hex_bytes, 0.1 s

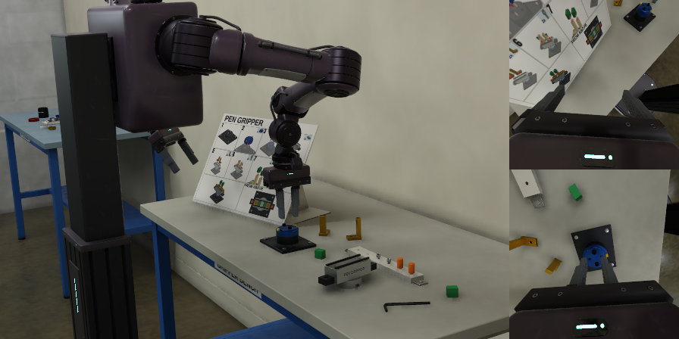R 60 534 1854, 0 100 0, -94 1 -35, 26. L -228 465 2180, 53 82 -22, -38 -1 -93, 110. Base. Camera 621, -1 22 98, 100 5 0

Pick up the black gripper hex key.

8FC7E07D58047F974EC42800800800800800800000800800800
